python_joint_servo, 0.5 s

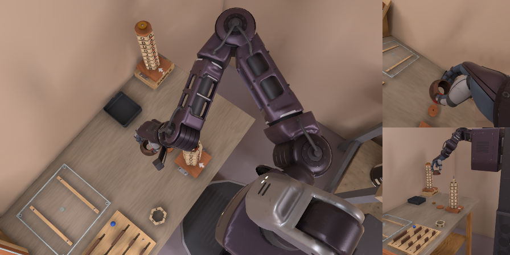R joints 101 31 -107 138 49 -80 118, 403 4 317, -1 19 -98, 100 1 -1, 35, tips 13 17 104, 20 64 105, 5 64 105, -9 36 47, -18 35 43. Torso joints 761. Base. Camera 180 86 1083, 20 -25 -95, -79 -62 0
arm.servo_j([1.768, 0.534, -1.870, 2.412, 0.856, -1.388, 2.064])
arm.gripper.move(0.035)
arm.move_thumb(0.013, 0.017, 0.104)
arm.move_index(0.020, 0.064, 0.105)
arm.move_middle(0.005, 0.064, 0.105)
arm.move_ring(-0.009, 0.036, 0.047)
arm.move_little(-0.018, 0.035, 0.043)
torso.move(0.761)
base.move(0.000, 0.000, 0.000)

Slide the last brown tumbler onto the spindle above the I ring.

arm.servo_j([1.767, 0.527, -1.869, 2.405, 0.859, -1.387, 2.063])
arm.gripper.move(0.020)
arm.move_thumb(0.014, 0.034, 0.100)
arm.move_index(0.019, 0.055, 0.103)
arm.move_middle(0.005, 0.056, 0.103)
arm.move_little(-0.018, 0.035, 0.042)
base.move(-0.070, -0.080, 0.005)
